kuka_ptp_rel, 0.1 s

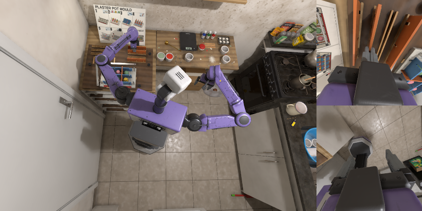R joints 124 69 81 125 68 126 -167, 380 -247 229, 0 0 -100, 0 -100 0, 94. L joints 84 58 95 78 -58 -109 -15, 570 392 64, 0 0 -100, -94 -34 0, 5. Torso joints 727. Base. Camera -179 2 1193, 29 1 -96, 34 -93 10

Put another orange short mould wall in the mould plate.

R: PTP_REL {A1 0.03, A2 0.07, A3 0.01, A4 0.07, A5 0.00, A6 0.03, A7 -0.01}
L: PTP_REL {A1 2.03, A2 1.10, A3 -0.05, A4 1.45, A5 2.25, A6 -2.75, A7 0.06}
L: GRIP(0.0)
